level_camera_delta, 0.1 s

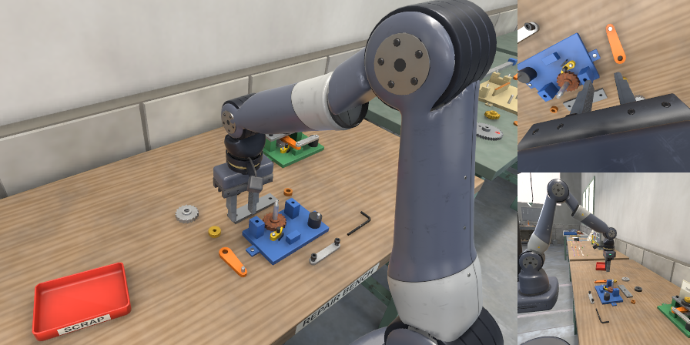R -6 528 576, 0 100 0, -85 0 -53, 37. Base. Camera 641, 3 59 80, 100 -5 0

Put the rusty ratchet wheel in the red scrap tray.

R536500530500504500500 B500500500
